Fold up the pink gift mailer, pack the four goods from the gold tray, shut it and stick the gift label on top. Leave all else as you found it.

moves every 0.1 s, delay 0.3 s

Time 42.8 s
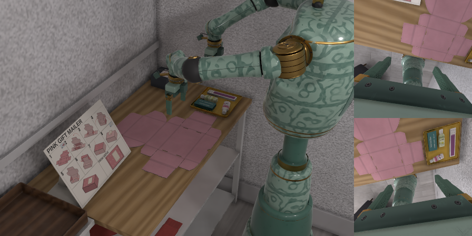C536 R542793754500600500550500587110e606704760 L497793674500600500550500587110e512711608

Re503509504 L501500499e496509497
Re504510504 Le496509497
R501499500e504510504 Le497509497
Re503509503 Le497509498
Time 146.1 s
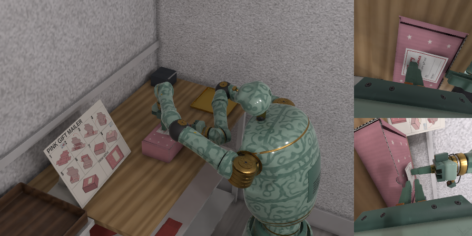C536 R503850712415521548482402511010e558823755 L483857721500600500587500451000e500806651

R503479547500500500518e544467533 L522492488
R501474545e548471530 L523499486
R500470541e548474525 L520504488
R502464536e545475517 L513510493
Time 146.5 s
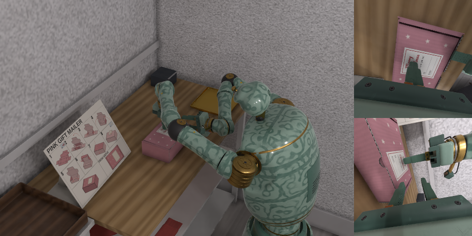C536 R507845725415521548482402511042e569814767 L485855720500600500587500451000e499804649

R504462528 L506512497
R503474516 L501509499
hold
hold
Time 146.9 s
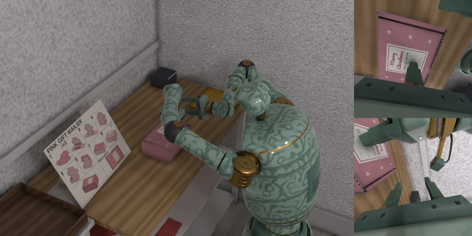C536 R508833743415521548482402510060e589802777 L493856715500600500587500451000e495803643

hold
hold
L501502499
L500484498
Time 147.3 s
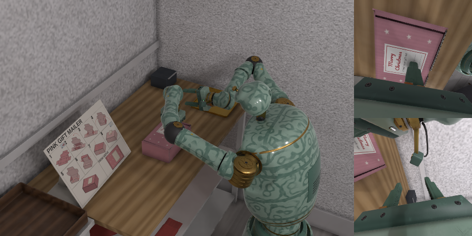C536 R508826747415521548482402511060e595800779 L494857715500600500587500451000e495803643

L499463494500499499513
R502498499 L496456481500498500500
L492465467500496500525
L488476456500495500500
L486480450500494500516
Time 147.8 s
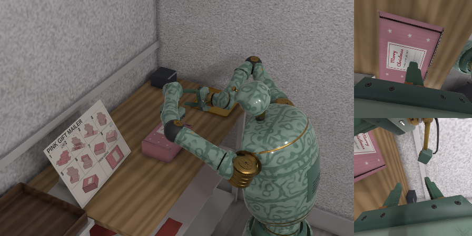C536 R508826747415521548482402511060e595800779 L493850714500600500587500451003e496799642

L487481448499494500500
L487481447499494499516
L486481447499494499500
L487483451499494499500
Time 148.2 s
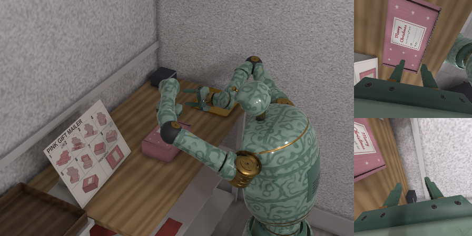C536 R508826747415521548482402511060e595800779 L488838698499600501590501457044e491791625

L492489469
L497496488
hold
hold
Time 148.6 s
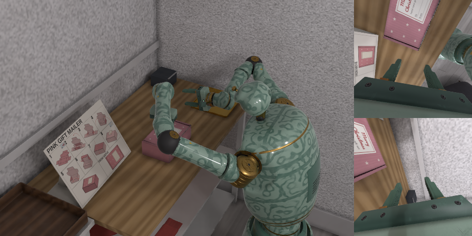C536 R508826747415521548482402511060e596800779 L482831676500600501594500465060e489787605

hold
hold
hold
hold
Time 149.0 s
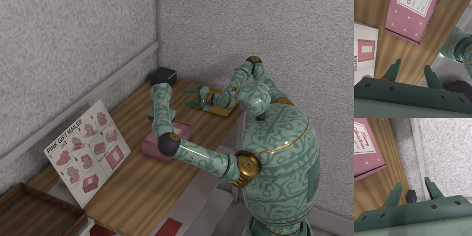C536 R508826747415521548482402511060e595800779 L481830673501600500594500466060e490787603

hold
hold
hold
hold
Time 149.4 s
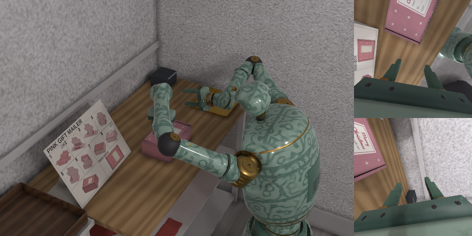C536 R508826747415521548482402511060e595800779 L481830673501600500594500466060e490787603

hold
hold
hold
hold
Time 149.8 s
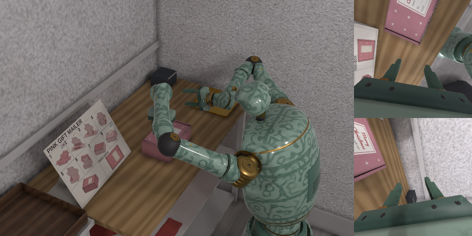C536 R508826747415521548482402511060e595800779 L481830673501600500594500466060e490787603

done
